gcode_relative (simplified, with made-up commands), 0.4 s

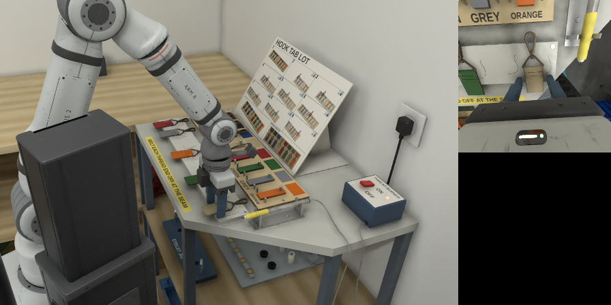R -43 -366 825, 0 1 -100, -95 30 0, 52. Base. Camera -694 226 1533, 61 -59 -53, -68 -73 3

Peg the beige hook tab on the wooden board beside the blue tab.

G91 G1 X0.0 Y0.1 Z-0.5 A0.0 B0.0 C0.0 S28.9
